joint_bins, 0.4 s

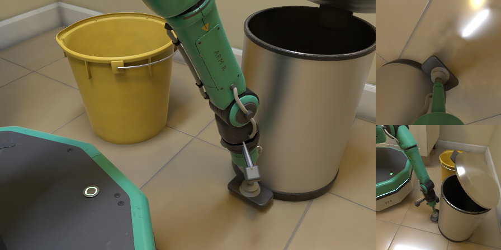R joints 70 79 29 46 1 11 -71, 249 -506 11, 10 -26 -96, 2 97 -26, 40. Torso joints 151. Camera -284 -259 616, 79 -15 -59, -19 -98 0

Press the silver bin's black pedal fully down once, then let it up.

128 138 124 121 128 129 128 255 128
